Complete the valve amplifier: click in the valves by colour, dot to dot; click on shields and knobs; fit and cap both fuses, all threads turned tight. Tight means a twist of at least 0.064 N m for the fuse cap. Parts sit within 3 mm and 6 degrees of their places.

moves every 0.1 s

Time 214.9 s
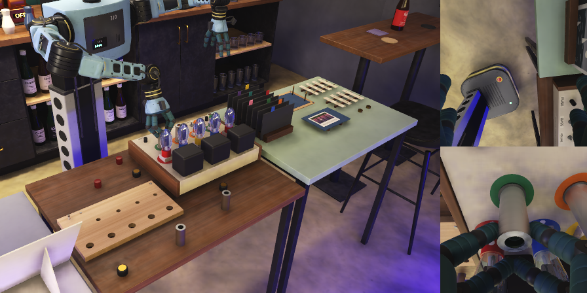C532 R460702585527592471576497564023t518481630i519520631m481506626r481495626e388624557 L506660702500600500554500416112t519566631i519434631m481434631r481566631e465624764

R499501499501500501500t500496500i500504500m500504500r500496500
R500494499505500504500t500493500i500506500m500511502r500488502
R500485498510500509500t500492501i500506500m500514503r500485503
R501481497517500515500t500496501i500503500m500514504r500485504
R502481496521499519500t500500501m500510503
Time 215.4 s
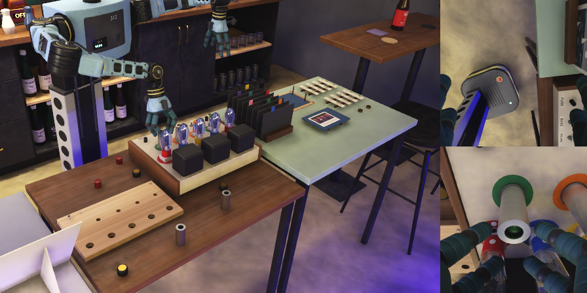C532 R460700585521595478577498564038t519473630i519527631m481517628r481483629e388623557 L506660702500600500554500416112t519566631i519434631m481434631r481566631e465624764

R503487497518499515500t500501500m500507502r500493502
hold
R500497500
hold
Rm500501500
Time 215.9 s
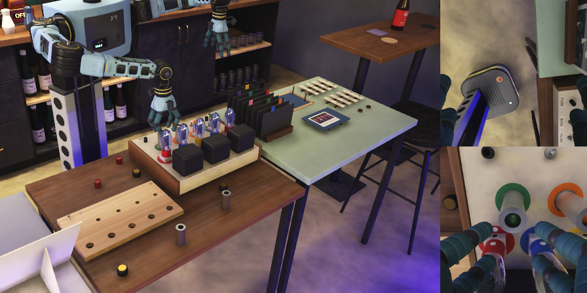C532 R461696584504600495576500565037t519473631i519527631m481526631r481474631e389624558 L506660702500600500554500416112t519566631i519434631m481434631r481566631e465624765

hold
hold
hold
R498500499
hold
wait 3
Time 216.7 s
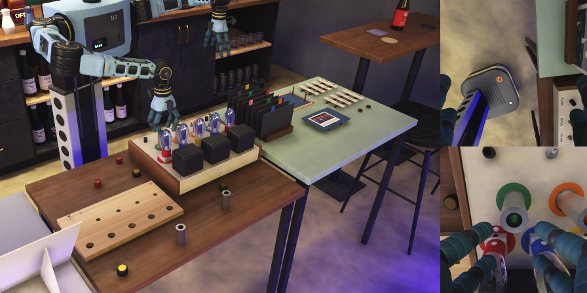C532 R461696584504600495576500565037t519473631i519527631m481526631r481474631e389624558 L506660702500600500554500416112t519566631i519434631m481434631r481566631e465624765

R498500501t500510500i500489500m500490500r500505500
R498501501
R498502501t500504500i500495500m500495500r500505500
Rt500503500i500496500m500496500r500505500
R499502500r500505500
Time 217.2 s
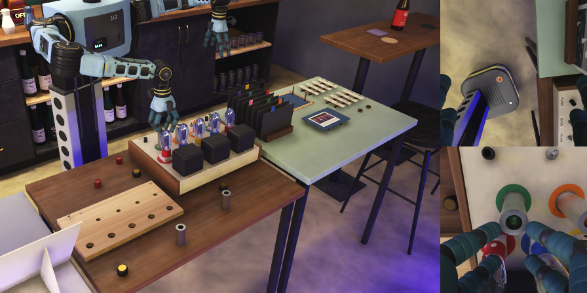C532 R461697584504600495576500565020t519482631i519518631m481518631r481480631e389624558 L506660702500600500554500416112t519566631i519434631m481434631r481566631e465624765

Ri500495499m500495499r500505499
R499502500t500512496i500481493m500481493r500518493
Rt500505498i500492497m500492497r500509497
R498502500t500498501i500504501m500504501r500498501
R498502500
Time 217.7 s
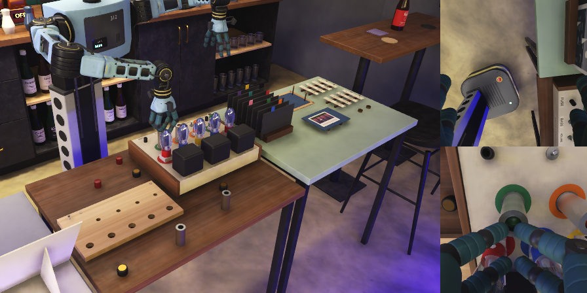C532 R461697584504600495576500565004t519488629i519508628m481508628r481491628e389625558 L506660702500600500554500416112t519566631i519434631m481434631r481566631e465624765

R498504500i500508503m500508503
R499506500
R499508499
R499511499i500503502e503503501
R498512498e503503501
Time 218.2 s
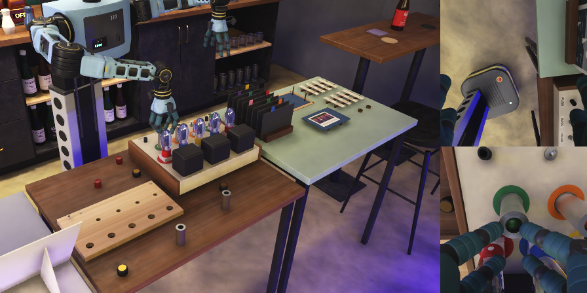C532 R461698585505600496576499565013t519483631i519512629m481516631r481484631e389625558 L505660703500600500554500416112t519566631i519434631m481434631r481566631e465624764

R498513498i500505503e503503501
R498513498i500507504
Rt500502499i500508505
Ri500509505
Rt500503499i500510506
Rt500505499i500502503m500494498r500506499
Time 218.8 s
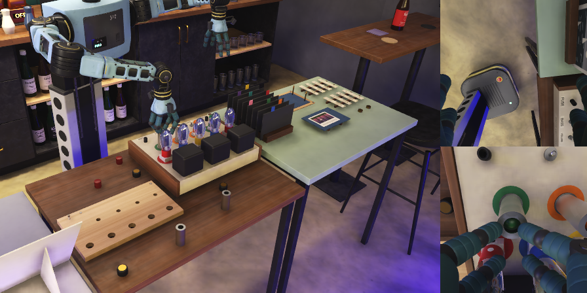C532 R461699585505600497576498565013t519482631i519512628m481516631r481484631e390625558 L505660703500600500554500416112t519566631i519434631m481434631r481566631e466624764

Rt500507498i500497500m500490496r500510497
R497506498t500506498i500498501m500491497r500508497
R497495498t500503499i500501502m500499500r500500499
R497490498t500499501i500505503m500508502r500492502
R498490499t500496501i500506503m500510503r500490503
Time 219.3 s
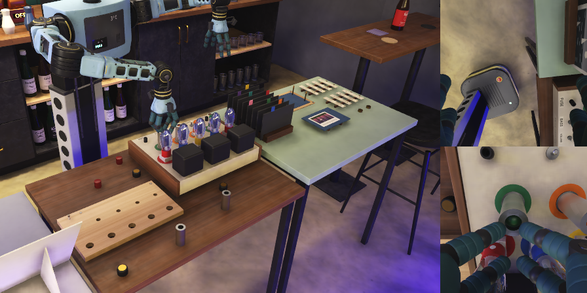C532 R461697584504600496576499565013t519485630i519514630m481512630r481487630e389625558 L506660702500600500554500416112t519566631i519434631m481434631r481566631e466624764

Rr500493502
Ri500503501
hold
hold
R490491499t500494500i500507500m500507500r500493500
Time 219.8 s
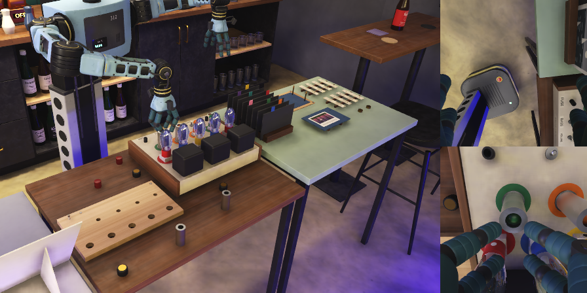C532 R461696584504600495576500565020t519481631i519518631m481518631r481482631e389624558 L506660702500600500554500416112t519566631i519434631m481434631r481566631e465624764

R479482498t500489500i500512500m500512500r500488500
R465473487499499499500
R457470473498498499500e453484482
R461476454498497498500e451488484
R472486439498496499500
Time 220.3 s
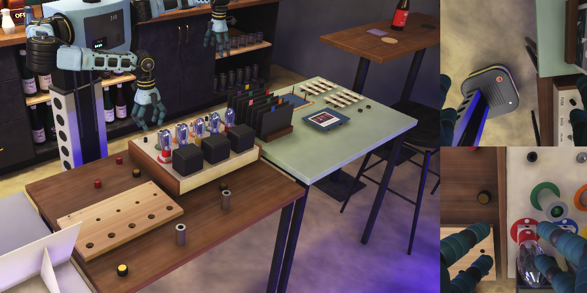C532 R448686574507600493575499567042t519471631i519529631m481529631r481471631e375619551 L505660703500600500554500416112t519566631i519434631m481434631r481566631e465624765

R490498430498496499500
R507506430498497499500
R520509443498498499500
R525509460498498499500
R520505478
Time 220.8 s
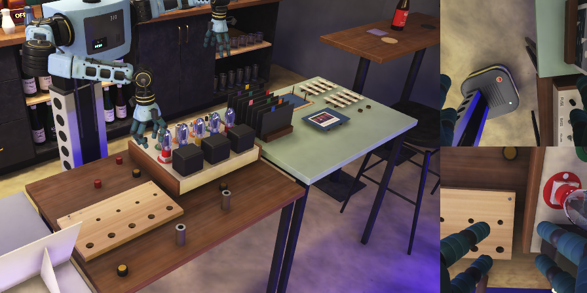C532 R452688550508599492572499570042t519471631i519529631m481529631r481471631e372621550 L506660702500600500554500416112t519566631i519434631m481434631r481566631e465624764

hold
hold
hold
hold
hold
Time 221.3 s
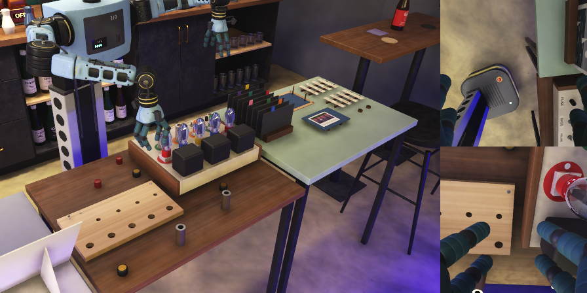C532 R455688548509599491571500570042t519471631i519529631m481529631r481471631e374622551 L506660702500600500554500416112t519566631i519434631m481434631r481566631e465624765

B503500501
B510499505
B521498511
B531498517
B540498522
